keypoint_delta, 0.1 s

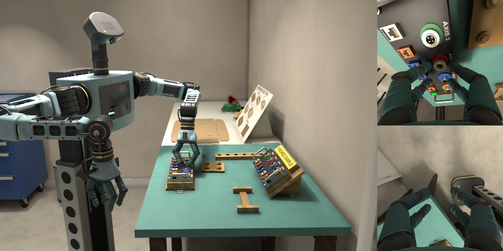R -247 450 844, 0 100 0, -85 0 53, 38, tips 18 -27 131, 19 27 131, -19 26 131, -19 -26 131. L -25 501 1282, -8 95 -31, 96 0 -27, 30, tips 18 23 131, 19 -23 131, -19 -23 131, -19 23 131. Base. Camera 561, -1 26 97, 100 3 0

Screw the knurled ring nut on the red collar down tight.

R500500500504500497496500502i500501500m500500500r500500500 L486503499534499527557499474t500494500i500506500m500505500r500495500 B500500500
